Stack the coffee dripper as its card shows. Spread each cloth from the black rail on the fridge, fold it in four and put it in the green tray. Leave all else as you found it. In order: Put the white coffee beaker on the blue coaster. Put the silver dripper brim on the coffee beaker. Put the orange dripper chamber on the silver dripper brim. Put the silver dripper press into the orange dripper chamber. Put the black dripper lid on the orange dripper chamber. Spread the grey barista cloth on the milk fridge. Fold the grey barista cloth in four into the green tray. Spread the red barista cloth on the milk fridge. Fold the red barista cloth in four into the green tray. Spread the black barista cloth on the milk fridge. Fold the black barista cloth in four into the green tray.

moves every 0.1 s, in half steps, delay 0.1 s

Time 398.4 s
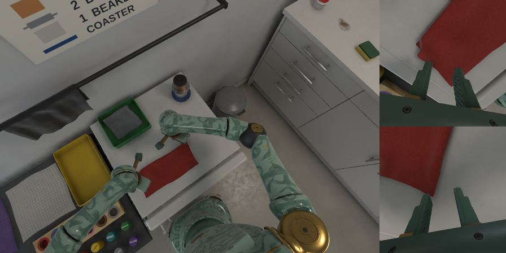C572 R486721304503600498408503538035e557668294 L452720260504600507593499463033e408651199

R486500486502468506500e498518494 L530500489505468502500
R487502481499468503503 L531502493503468501500
R485502482498466501500 L533502497502466499500
R485502482498466501500 L533502497504468501503
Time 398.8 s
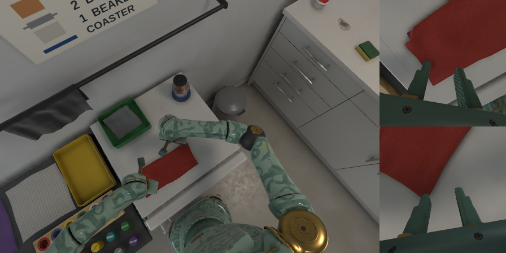C572 R483721301500600499401500513038e555671293 L459721258501599511599501488037e410650202

R487502481498468501500 L532502495504468501500
R487502481498468501504 L532502495504466501500
R488502483497466499500 L533504497504466501500
R488502483497466499500 L533504497504468499504
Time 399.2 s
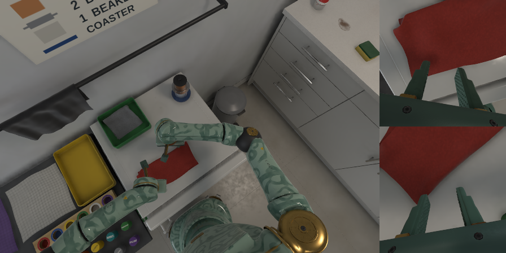C572 R481722297501600497400500491042e552673292 L466721258497599514599501511040e413649207

R485502482498468501500 L532502495502468499500
R484502480498468501503 L532502495503468501500
R483502476500470500500 L533504503504470501500
R480504473500474500500 L531504510504474501500
